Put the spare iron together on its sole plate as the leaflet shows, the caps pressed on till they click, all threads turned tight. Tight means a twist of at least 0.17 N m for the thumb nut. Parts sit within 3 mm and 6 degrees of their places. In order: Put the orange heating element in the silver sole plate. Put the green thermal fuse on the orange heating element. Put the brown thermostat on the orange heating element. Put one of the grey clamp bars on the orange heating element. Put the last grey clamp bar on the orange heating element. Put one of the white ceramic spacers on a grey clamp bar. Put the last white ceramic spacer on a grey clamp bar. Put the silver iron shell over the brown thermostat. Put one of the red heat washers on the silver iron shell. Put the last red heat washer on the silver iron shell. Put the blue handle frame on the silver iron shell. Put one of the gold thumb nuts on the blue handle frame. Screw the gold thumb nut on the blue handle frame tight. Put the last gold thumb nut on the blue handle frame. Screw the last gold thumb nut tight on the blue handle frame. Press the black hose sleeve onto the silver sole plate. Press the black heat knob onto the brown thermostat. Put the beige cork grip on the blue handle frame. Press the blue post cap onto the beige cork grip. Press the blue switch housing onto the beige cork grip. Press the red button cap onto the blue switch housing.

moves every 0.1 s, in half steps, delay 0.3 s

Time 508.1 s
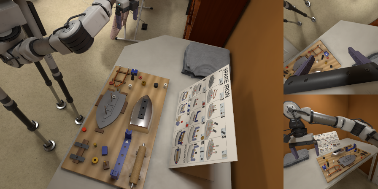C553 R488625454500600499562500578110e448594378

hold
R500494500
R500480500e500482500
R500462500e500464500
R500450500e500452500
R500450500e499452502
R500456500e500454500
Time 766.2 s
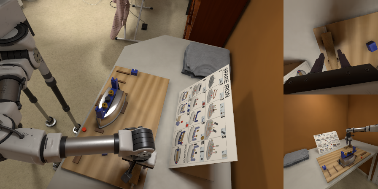C553 R507677294499600499404500527043e417608290

hold
hold
hold
R499500502500500500477
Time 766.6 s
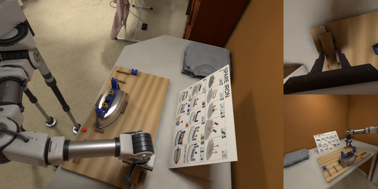C553 R507683294500600499404500527043e417611290

hold
R500500500
hold
hold
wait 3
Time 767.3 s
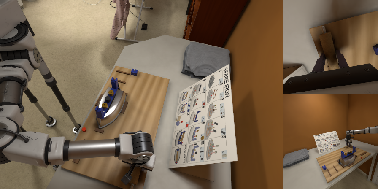C553 R507683294500600499404500527031e417611290

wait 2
R500482500
R499464504
R490440520
R478426539
R467424558
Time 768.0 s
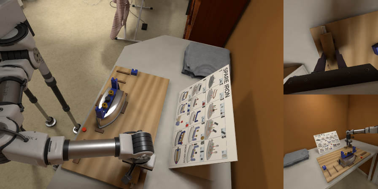C553 R507681294500600499404500527030e417610290

R461432568e473464500
R455440576
R453446580
R453448582
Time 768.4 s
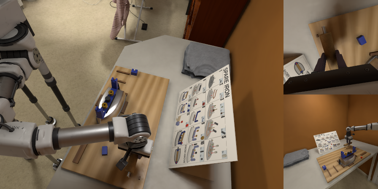C553 R502667303500600499404500527030e413602290

R452452584
R452456584
R451458586502502501500
R451460588
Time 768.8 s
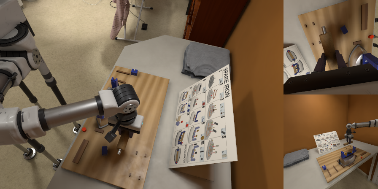C553 R493656319500600499404500527030e407595290

R451464588
R450470590
R450478590e506478509
R451492586e511486508
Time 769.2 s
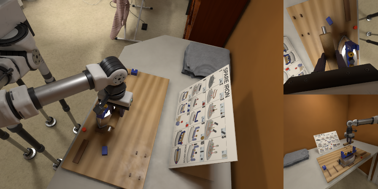C553 R483648337500600499404500527030e404588292

R455508576
R472522551
R489528524
R498520506
